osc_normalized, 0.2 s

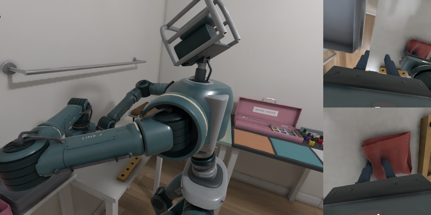R 421 3 21, 7 -21 -97, -1 -98 21, 33. L 428 172 139, 1 0 -100, -1 -100 0, 44. Base. Camera -44 586 586, 31 -88 -36, -93 -37 10

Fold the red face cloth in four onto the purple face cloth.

[-0.004, -0.016, 0.005, 0.010, 0.010, 0.000, 0.49, 0.000, 0.000, 0.000, 0.000, 0.000, 0.000, 0.21, 0.000, 0.000, 0.000]
